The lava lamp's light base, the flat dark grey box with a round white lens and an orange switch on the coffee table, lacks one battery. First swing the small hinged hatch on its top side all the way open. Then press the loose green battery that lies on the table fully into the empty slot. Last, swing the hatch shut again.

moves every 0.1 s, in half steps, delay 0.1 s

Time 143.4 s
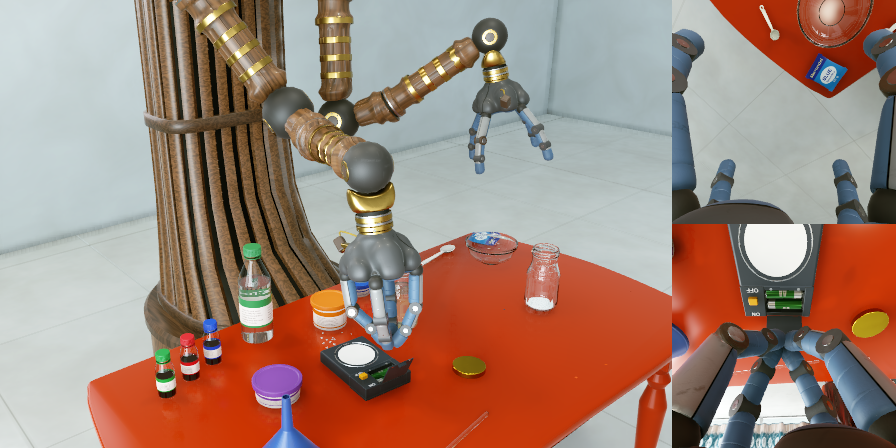C522 R519649494512598483597485483003t500489677i509503678m496512680r487499681e472579603 L602616649521597492425511435196t500610679i610500679m500390679r390500679e498599672

R506500491502500501500
R517500474506500502500m502494497
R530502454509500506500
R541506437510500506500r505503497
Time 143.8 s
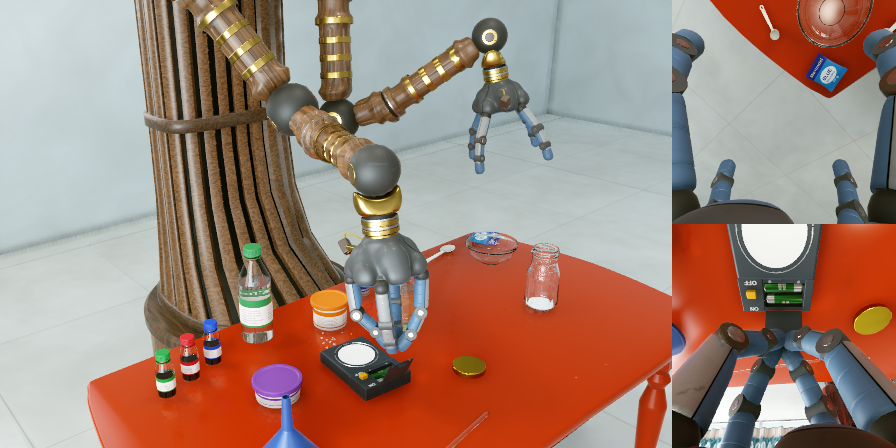C522 R522650490510598486598487483003t500489677i509503678m496512680r487498681e475576599 L602616649521597492425511435196t500610679i610500679m500390679r390500679e498599672

R539518442507500505500e535440404
R525536460t500501499e514462432
R506532490
R486506518498500499500
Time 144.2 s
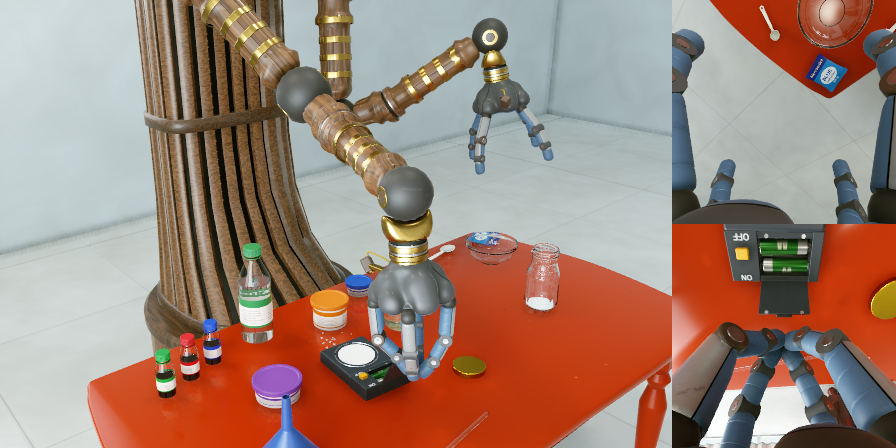C522 R529656479507599491598492482004t500489677i509503678m496512680r487499680e482565580 L602616649521597492425511435196t500610679i610500679m500390679r390500679e498599672

R475486535
R472484543
R470496542r505502497
R471514540
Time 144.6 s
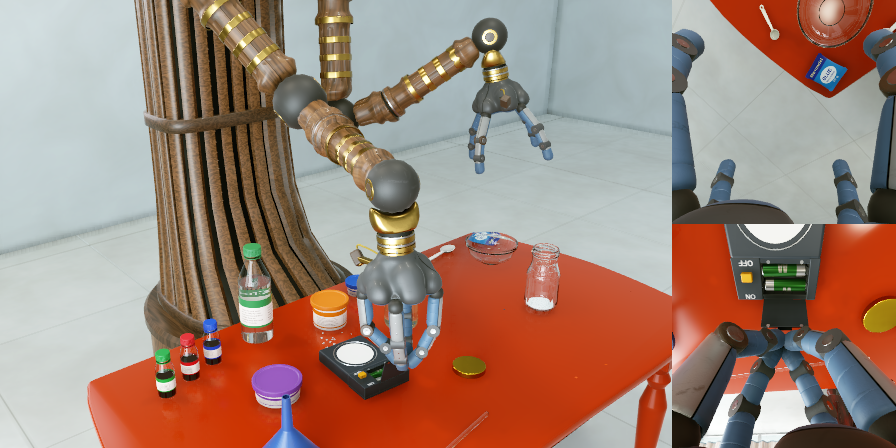C522 R524654487507599489598491482004t500489676i509503678m496512680r487499680e480570588 L602616649521597492425511435196t500610679i610500679m500390679r390500679e498599672

R474526537
R476532531e484520524
R481530527
R485526522
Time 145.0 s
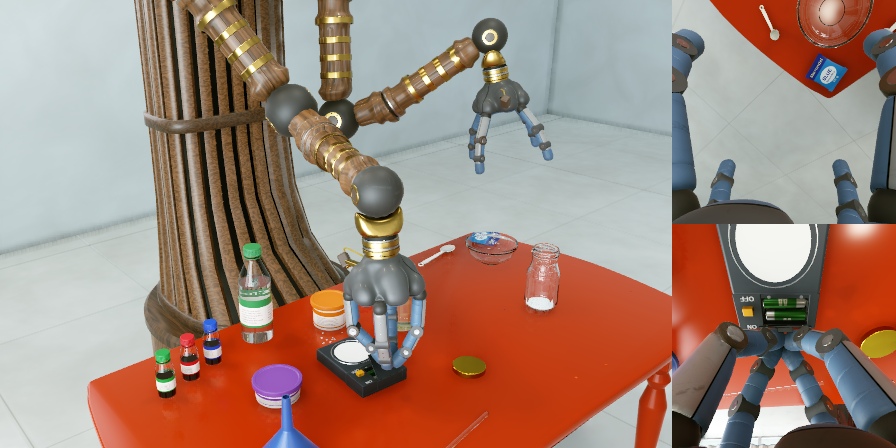C522 R519659494507599490598491482004t500489676i509503678m496512680r487498680e475576597 L602616649521597492425511435196t500610679i610500679m500390679r390500679e498599672

R488520514
R494516509
R496514505m501495497
R496518505t500517490i476498483m502472480r528502481
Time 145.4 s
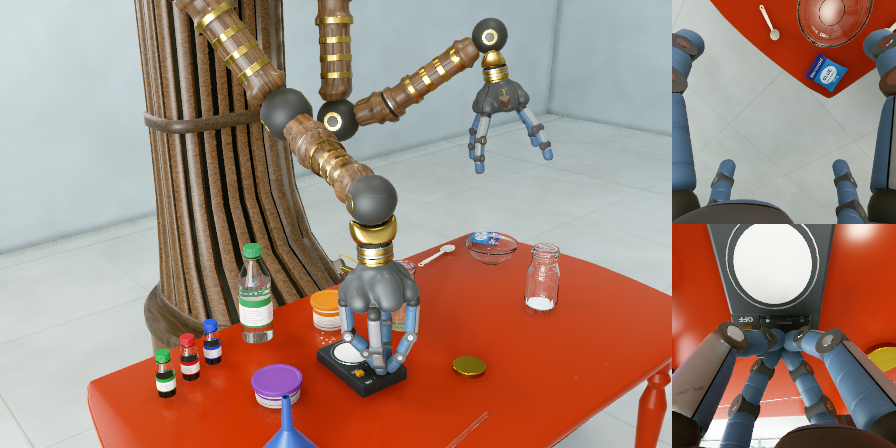C522 R517663497507599489598491482004t500489676i509503677m496512680r487498680e472579599 L602616649521597492425511435196t500610679i610500679m500390679r390500679e498599672

R497524503t500531477i457498461m503453457r547502458
R496528505t500538468i449497445m503444440r556502441
R494530504t500537469m504445442r555502443
Ri450496447
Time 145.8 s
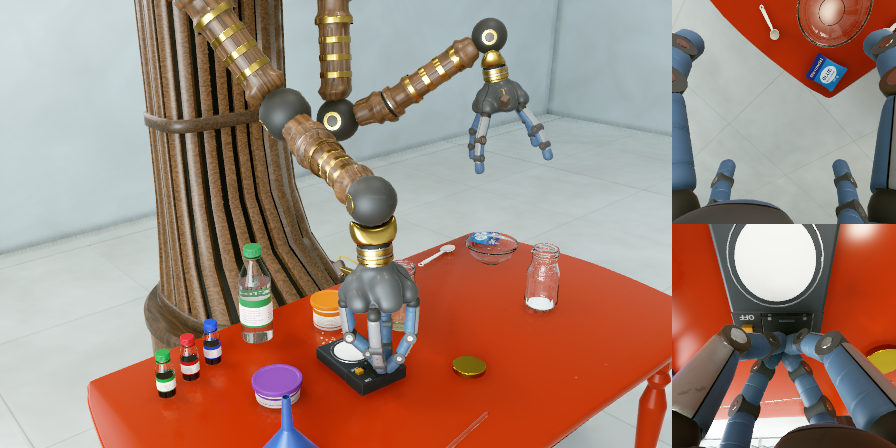C522 R517664497507599489598491482000t500494675i506505675m494510678r489499678e471579599 L602616649521597492425511435196t500610679i610500679m500390679r390500679e498599672

Rm505444442r556501444
Ri450495447
Rt500535470r556502443
R495526502i450495447m505445443r556502443
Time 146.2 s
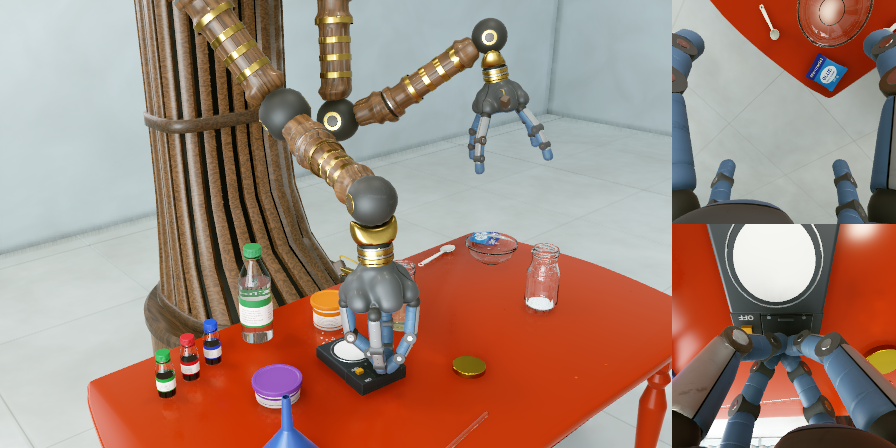C522 R517664497507599488598491483000t500495674i505506675m493509678r489498678e471579599 L602616649521597492425511435196t500610679i610500679m500390679r390500679e499599672

R493512501t500523481i463495465m505457460r544502461
R493492501t500493498i498496492m504493489r509502489
R493470501t500473503i531496503m504526500r476503500e509492504
R497448503t500467504i536496504m504532501r471504501
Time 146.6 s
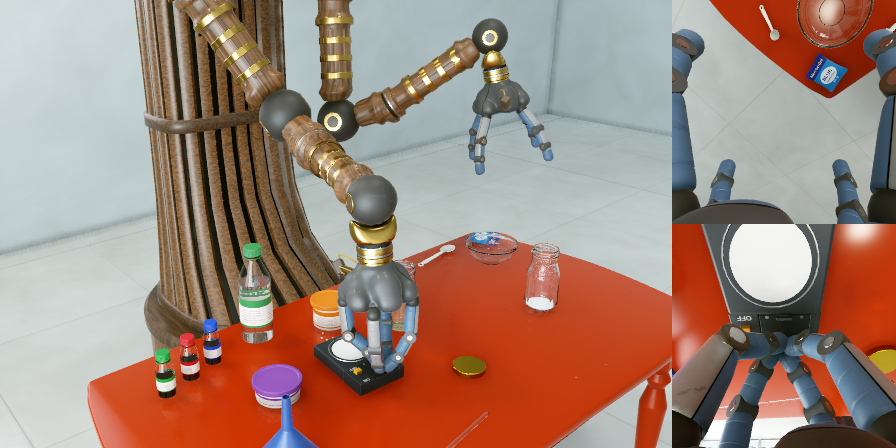C522 R516661497507599490598492482007t500486674i511504673m494513674r485497676e472579600 L602616649521597492425511435196t500610679i610500679m500390679r390500679e499599672

R498428506t500473505i530495506m504528505
R495418507m504514502
R493418506e519488508
R494424504r499500500e522484505
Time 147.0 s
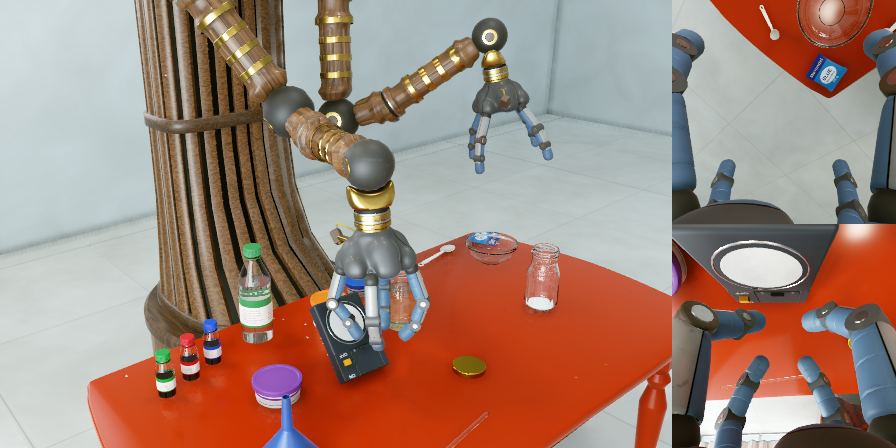C522 R516647498507599489598491483060t500460678i540500679m499540679r460501679e473578603 L602616649521597492425511435196t500610679i610500679m500390679r390500679e498599672

R496440505
R497460503t500501500i499500500m500499500r501499500
R497480501
hold
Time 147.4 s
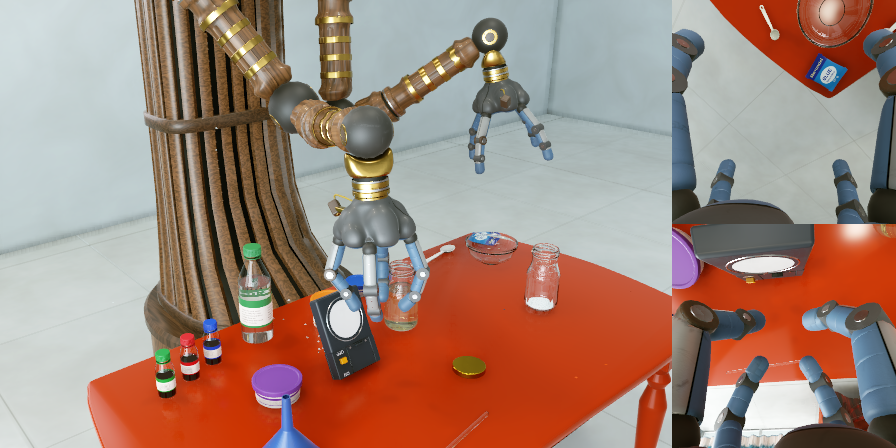C522 R515636499507599490598491482061t500460678i540499679m500540679r460500679e476576604 L602616649521597492425511435196t500610679i610500679m500390679r390500679e498599672

hold
hold
hold
hold
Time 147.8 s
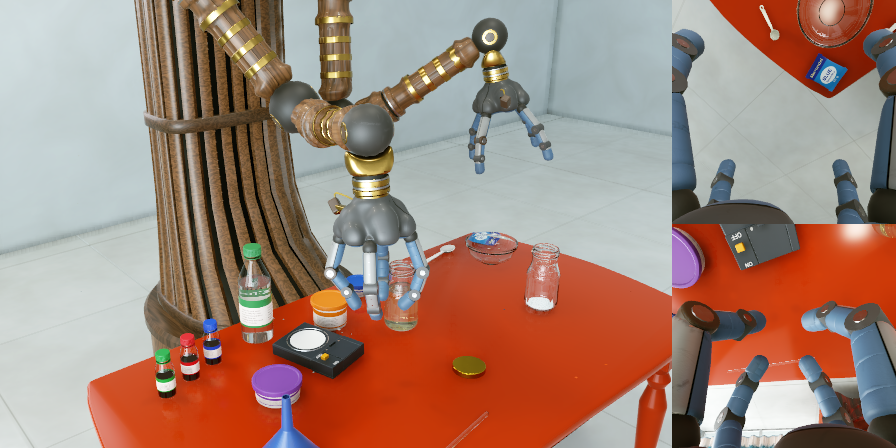C522 R515635499507599490598491482059t500461678i539500679m500540679r460500679e476576604 L602616649521597492425511435196t500610679i610500679m500390679r390500679e498599672

hold
hold
hold
hold
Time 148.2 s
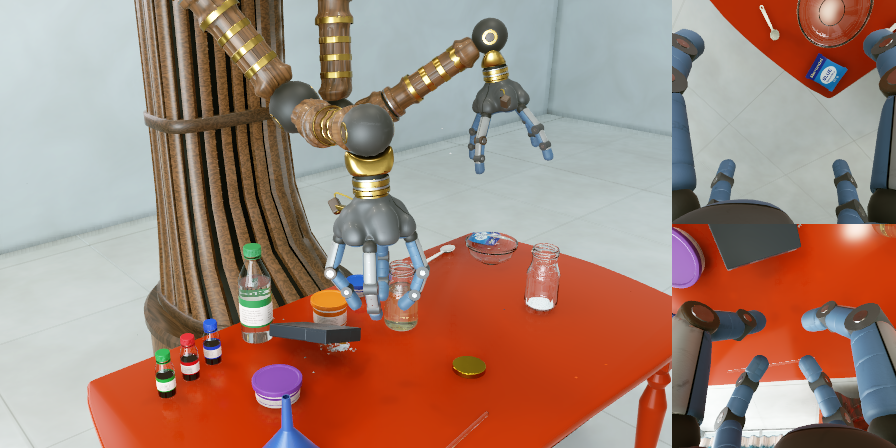C522 R515635499507599490598491482059t500461678i539500679m500540679r460500679e476576604 L602616649521597492425511435196t500610679i610500679m500390679r390500679e498599672

hold
hold
hold
R497498501
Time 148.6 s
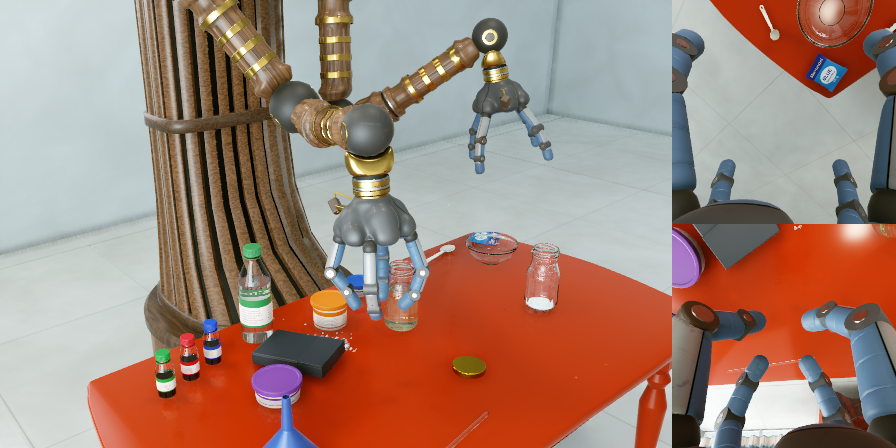C522 R515635499507599490598491482059t500461678i539500679m500540679r460500679e476576604 L602616649521597492425511435196t500610679i610500679m500390679r390500679e498599672

hold
hold
hold
hold
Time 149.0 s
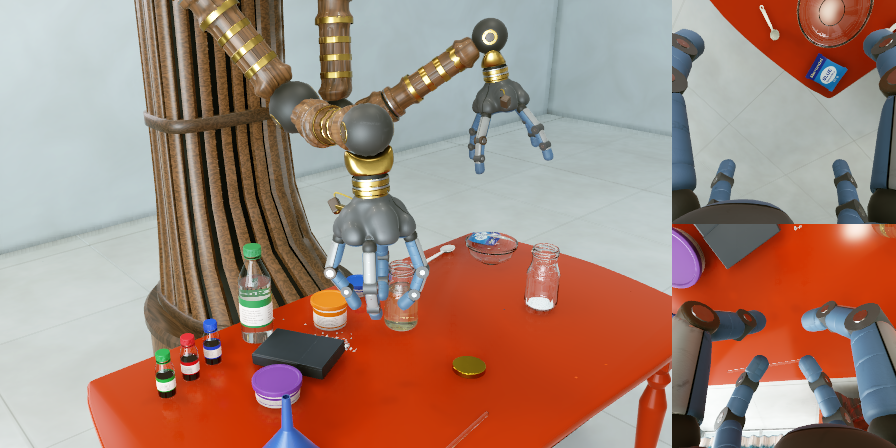C522 R515635499507599490598491482059t500461678i539500679m500540679r460500679e476576604 L602616649521597492425511435196t500610679i610500679m500390679r390500679e498599672

hold
hold
hold
hold
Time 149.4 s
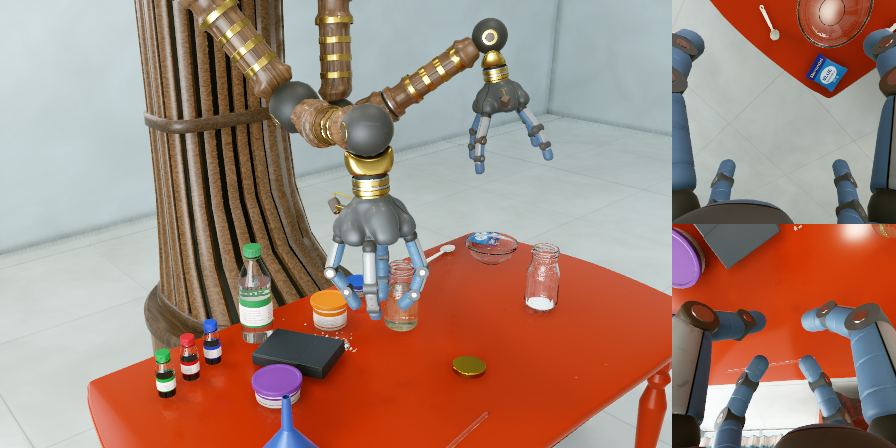C522 R515635499507599490598491482059t500461678i539500679m500540679r460500679e476576604 L602616649521597492425511435196t500610679i610500679m500390679r390500679e498599672

hold
hold
hold
hold
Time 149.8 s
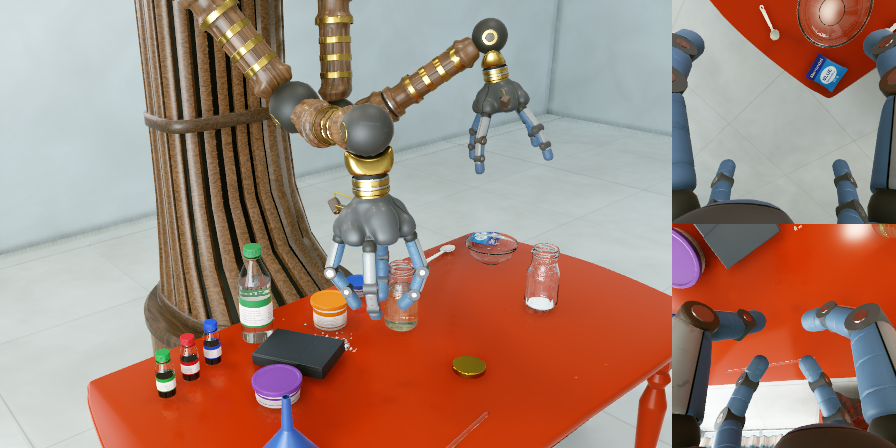C522 R515635499507599490598491482059t500461678i539500679m500540679r460500679e476576604 L602616649521597492425511435196t500610679i610500679m500390679r390500679e498599672

hold
hold
hold
hold
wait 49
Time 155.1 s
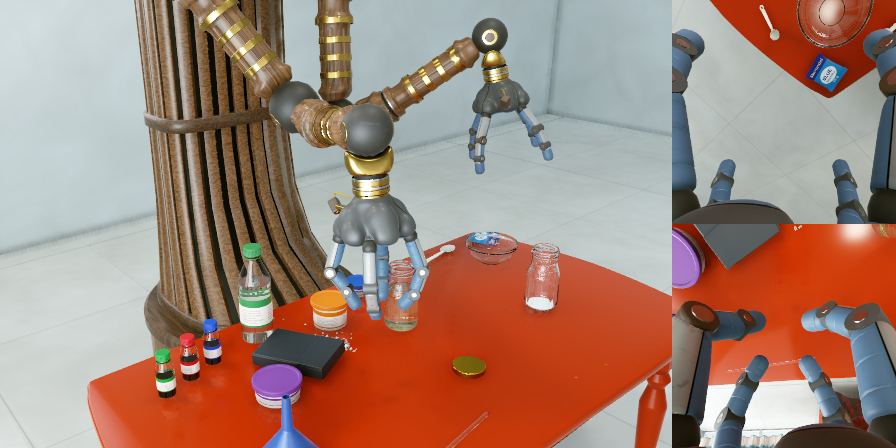C522 R515635499507599490598491482059t500461678i539500679m500540679r460500679e476576604 L602616649521597492425511435196t500610679i610500679m500390679r390500679e498599672

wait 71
L498498499500502500500
L501498498500504500500
L502498494500506500500
L504498491498510499500
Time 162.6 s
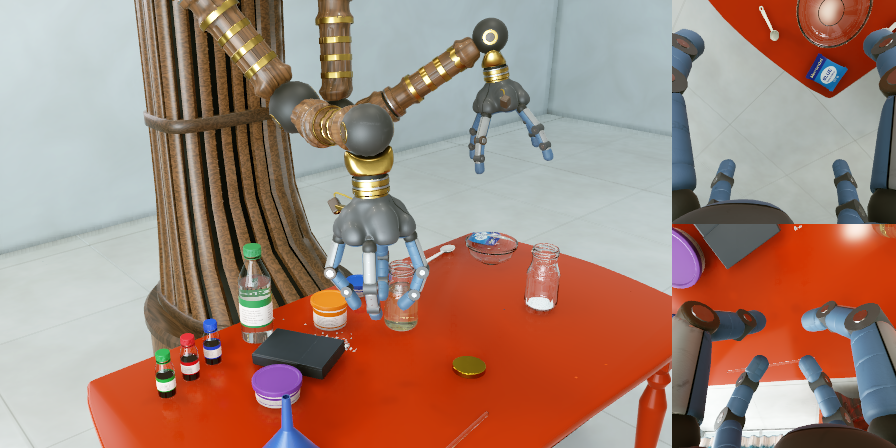C522 R515635499507599490598491482059t500461678i539500679m500540679r460500679e476576604 L602616649521597492424511436196t500610679i610500679m500390679r390500679e499599673

L505498489499512497500
L507498488499516497500
L509498484497518497500
L509496484497520497500
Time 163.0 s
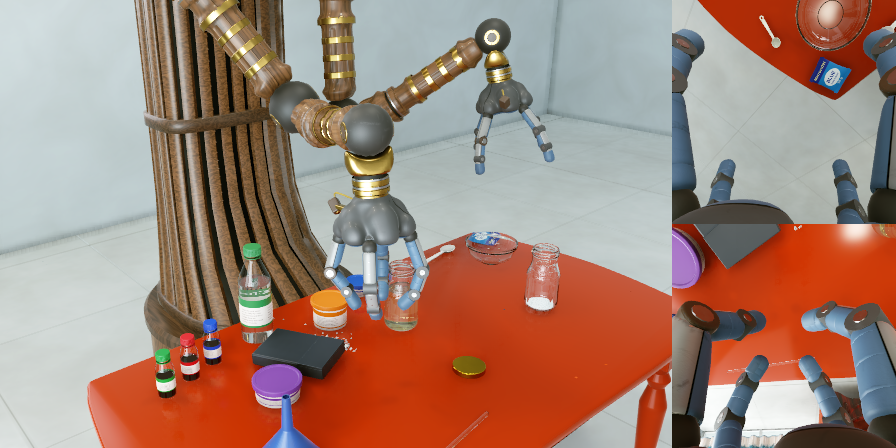C522 R515635499507599490598491482059t500461678i539500679m500540679r460500679e476576604 L604616646521597489417511445196t500610679i610500679m500390679r390500679e503600678

L508496480496524498500
L509496478496526498500
L508496475496528498500
L507492473494530498500
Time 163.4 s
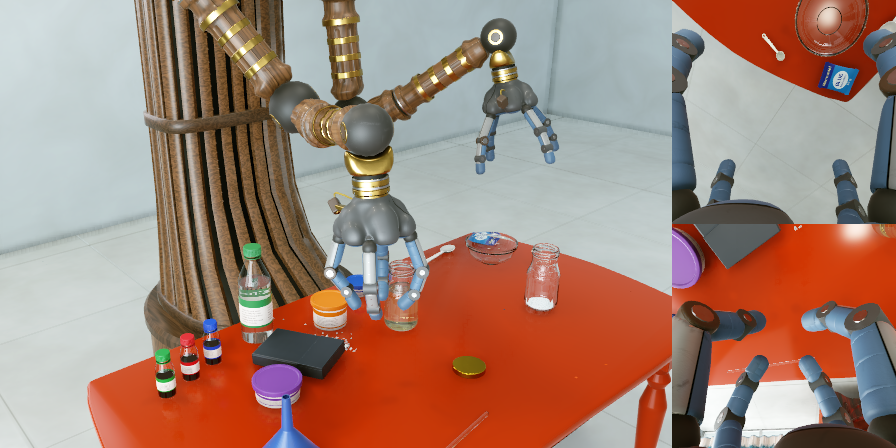C522 R515635499507599490598491482059t500461678i539500679m500540679r460500679e476576604 L606616642520597484410512458196t500610679i610500679m500390679r390500679e508600685

L507492473494532498500e541496538
L505490472494534498500e543494537
L503488471496534498500e549490544
L504488474496534498500e555486546
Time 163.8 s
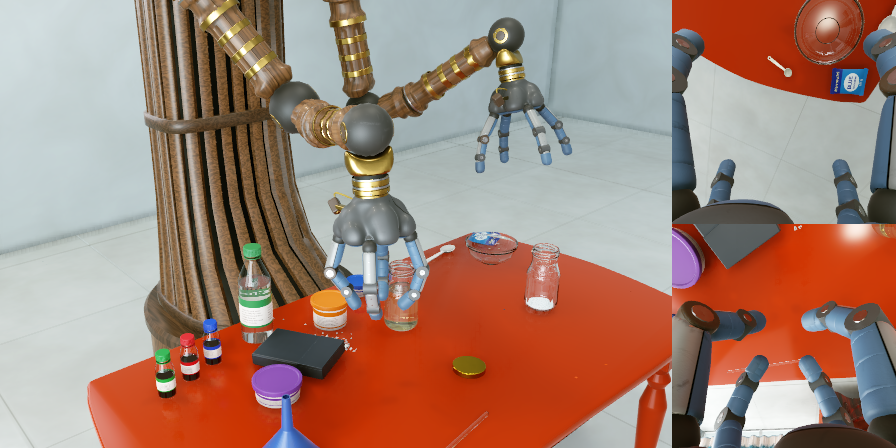C522 R515635499507599490598491482059t500461678i539500679m500540679r460500679e476576604 L608614634516596476402512484196t500610679i610500679m500390679r390500679e520598697

L501486470496536500500e557482545
L499484471496536500500e561480542
L496480472496536500500e561476540
L496480472495536502500e564474539
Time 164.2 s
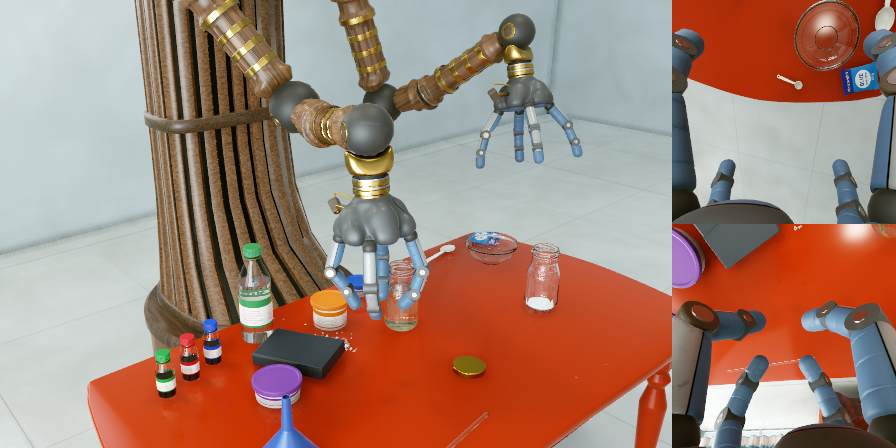C522 R515635499507599490598491482059t500461678i539500679m500540679r460500679e476576604 L608612628509595472401512507196t500610679i610500679m500390679r390500679e530595704

L493478474495536502500e566470535
L493476475494536504500e565468531
L492472477494534504500e565464526
L489470478494534504500e564462524
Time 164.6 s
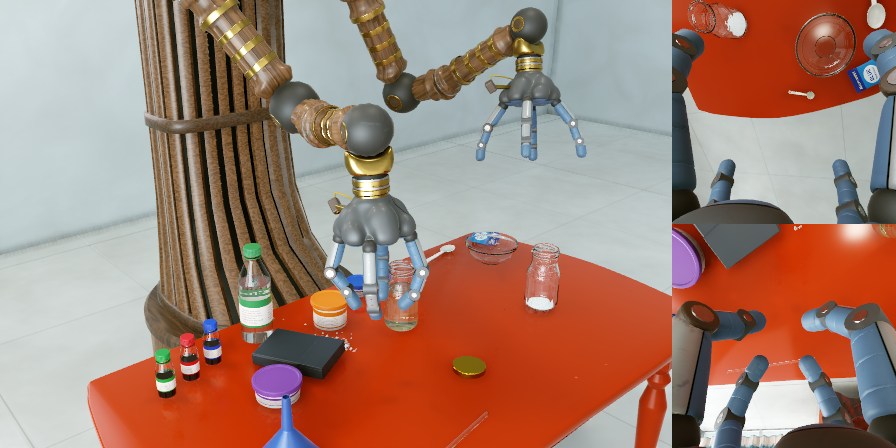C522 R515635499507599490598491482059t500461678i539500679m500540679r460500679e476576604 L607607622499595468407511534196t500610679i610500679m500390679r390500679e544589712

L489470480496532505500e563460519
L489468480496530505500e562460517
L488468482496530505500e559458513
L489468485496528505500e556458510
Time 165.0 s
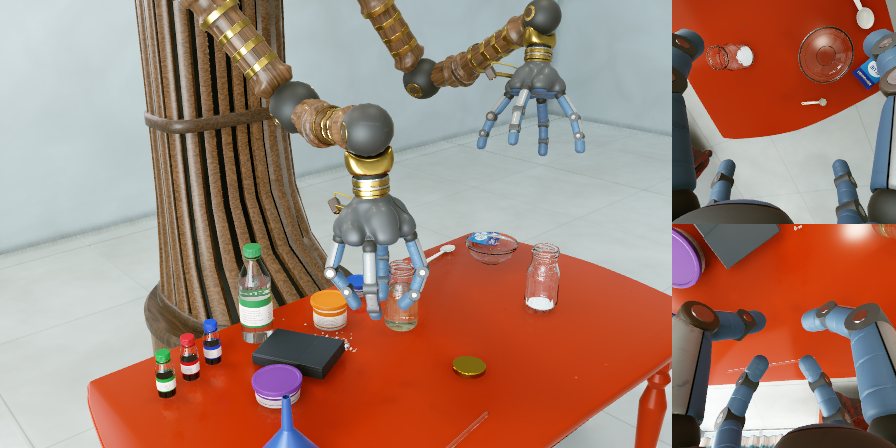C522 R515635499507599490598491482059t500461678i539500679m500540679r460500679e476576604 L604600617487593467419509558196t500610679i610500679m500390679r390500679e561578717

L487466484496526505500e552458506
L487466484496522505500e549460502
L488468487498520506500e545462501
L489468489498520506500e541464499
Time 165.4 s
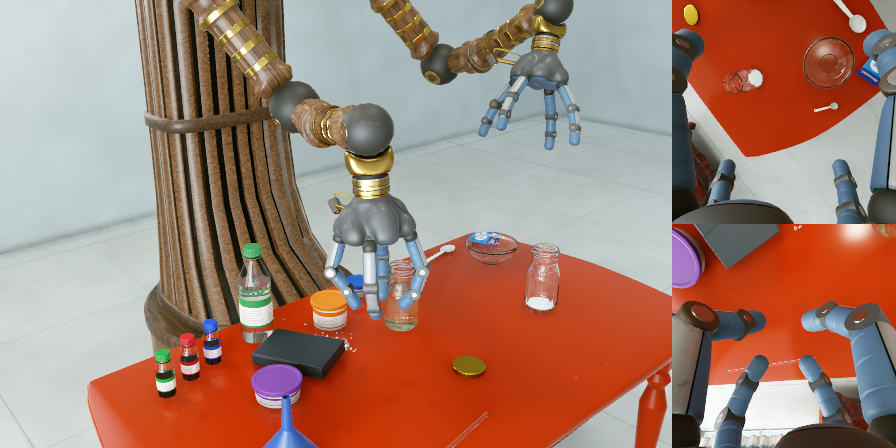C522 R515635499507599490598491482059t500461678i539500679m500540679r460500679e476576604 L602594614478592468430508571196t500610679i610500679m500390679r390500679e569571718

L489470489497518503500e538466498
L489472491497516503500e531468498
L490476492498514504500e528472496
L492478493498510504500e524476495
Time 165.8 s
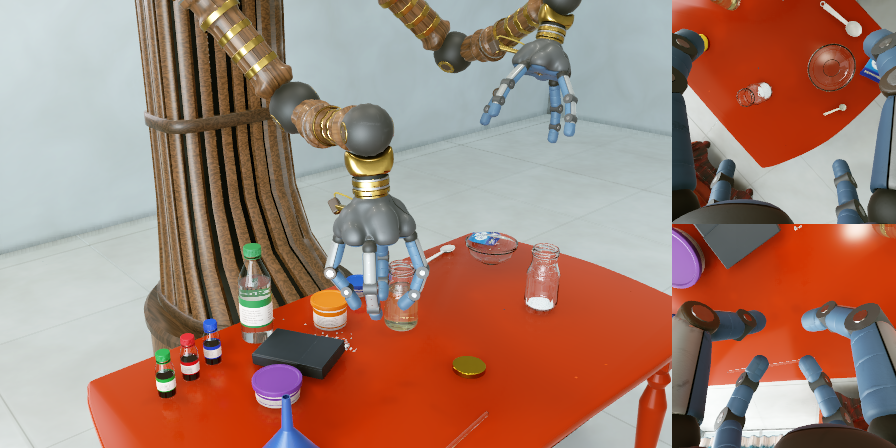C522 R515635499507599490598491482059t500461678i539500679m500540679r460500679e476576604 L600588611471591470440507580196t500610679i610500679m500390679r390500679e577564719

L491482494498508504500e519482495
L493484495499508502500e517484496
L495488496e512488496
L496492498499502502500e505494498
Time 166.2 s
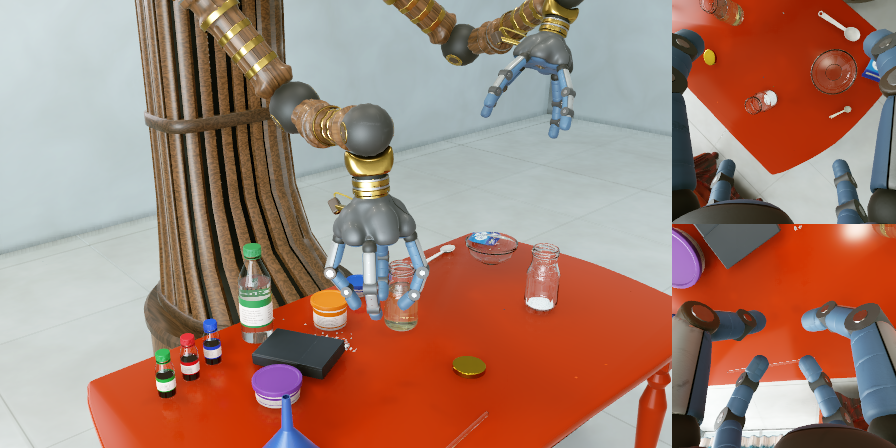C522 R515635499507599490598491482059t500461678i539500679m500540679r460500679e476576604 L599584610467590472446506584196t500610679i610500679m500390679r390500679e582559718

hold
L497498501
hold
hold
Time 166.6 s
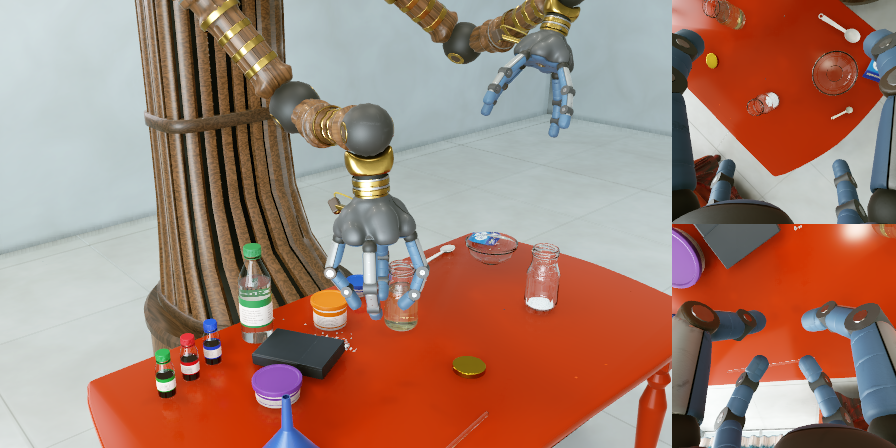C522 R515635499507599490598491482059t500461678i539500679m500540679r460500679e476576604 L598583610466590472447506584196t500610679i610500679m500390679r390500679e582558718

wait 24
R491500505503510499500t500494500i506500500m500506500r494500500 L494498493496500505500e502498501
R482502508503520499500t500488500i512500500m500512500r489500500 L491498485490500509500e503496503
R473504513504530502500t500484500i516500500m500516500r484500500 L485498479486500514500e500498504
R467506517504538502500t500483500i518500500m500518500r482500500 L481498473483500521500e493510495
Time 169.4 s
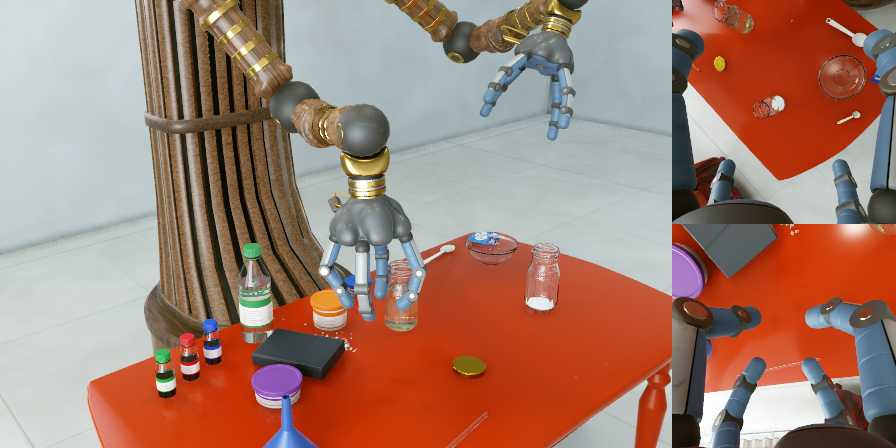C522 R513636500506599490596491472076t500452679i547500679m500547679r453500679e476576605 L597583607462587468446508584196t500610679i610500679m500390679r390500679e582558719

R462506519506544500500t500483500i518500500m500518500r482500500 L479498468479500524500e483526484
R459508522506548500500t500483500i518500500m500518500r482500500 L478498463477500525500e477534478
R455508521506552500500t500483500i518500500m500518500r482500500 L476500462476500527500
R457508521508552501500t500483500i518500500m500518500r482500500 L478500463478500528500
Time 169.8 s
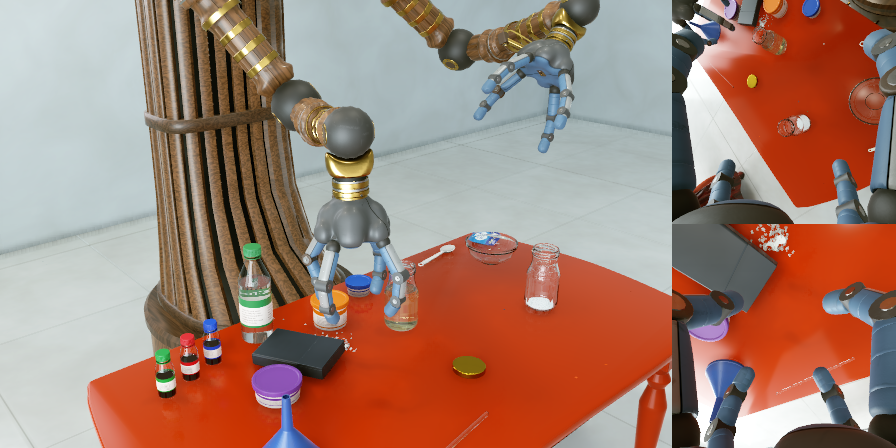C522 R503638505503600493577494436126t500427679i572500679m500572679r428500679e476576611 L592583598445570454445511583196t500610679i610500679m500390679r390500679e577564715

R457508521508550501500t500483500i518500500m500518500r482500500e517486511 L478500463479500526500
R457508521508550501500t500487500i514500500m500514500r486500500e519484512 L476500462477500525500
R460510518506546500500r492500499e516488509 L476500464476498527500
R466510514506540502500 L476502464478498528500
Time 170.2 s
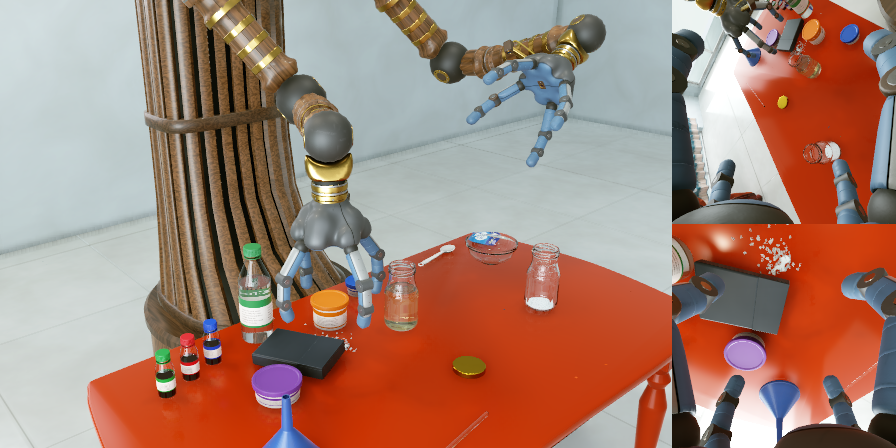C522 R495639509501600498551497414160t500410679i589500680m500590679r410500680e479574614 L588582591434551445443513581196t500610679i610500679m500390679r390500679e573570711

R467512512504526502500 L476500462479500526500
R466516510502512501500r499500500 L476500462477500525500
R464524509 L475500462477500525500
R466524510 L475502462478498528500
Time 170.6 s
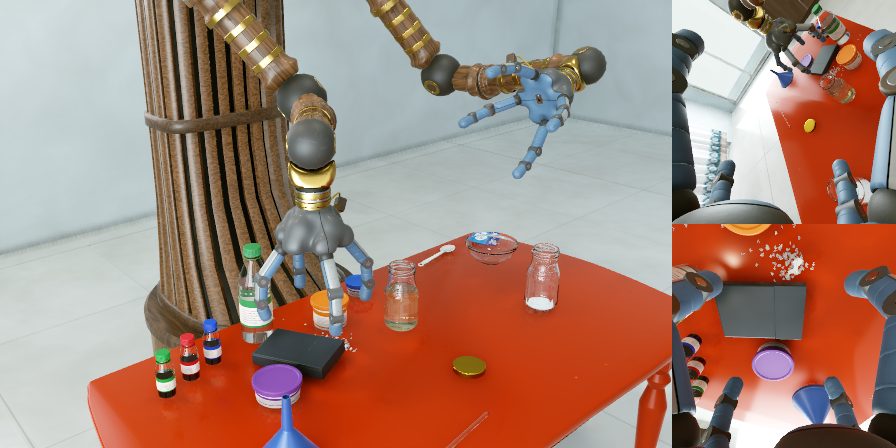C522 R488643512500600500536499407163t500408679i591500679m500591679r408500679e479574616 L583582582426527438440515579196t500610679i610500679m500390679r390500679e567577704

R469522507 L475500462478498528500
R477518504 L476500462477500525500
R486510503 L476502462479500526500
L475502462479498526500
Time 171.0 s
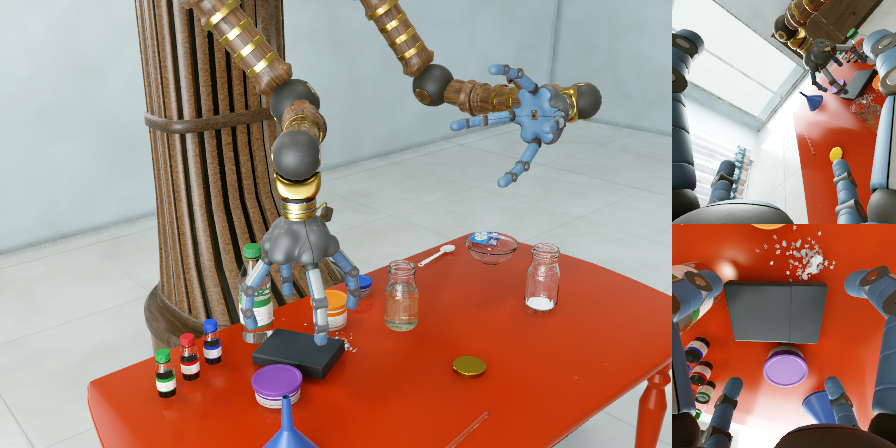C522 R482648513500600500536499407163t500408679i591499679m500591679r408500679e475577617 L578581574423501436437515576196t500610679i610500679m500390679r390500679e560582695

L477500467480498522500
L481500473484500519500
L486498481488500513500
L488498487493500508500
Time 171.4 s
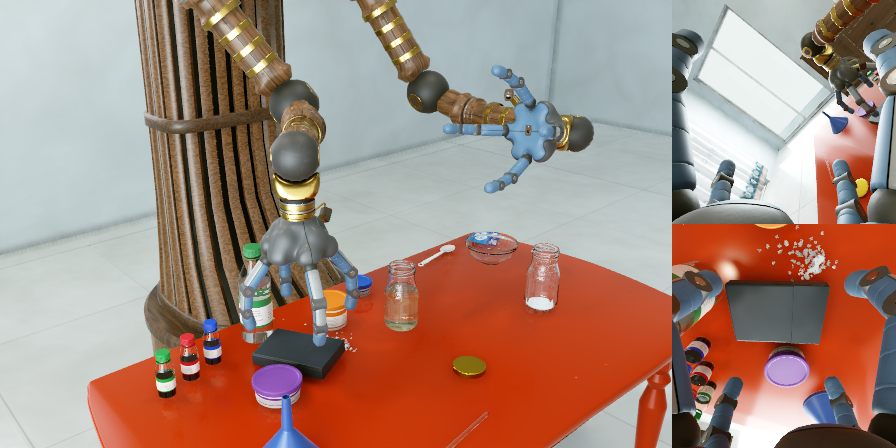C522 R482648513500600500536500407163t500408679i591499679m500591679r408500679e475578617 L574581567425479437434515574196t500610679i610500679m500390679r390500679e556585688

hold
L496498498499498502500
hold
hold
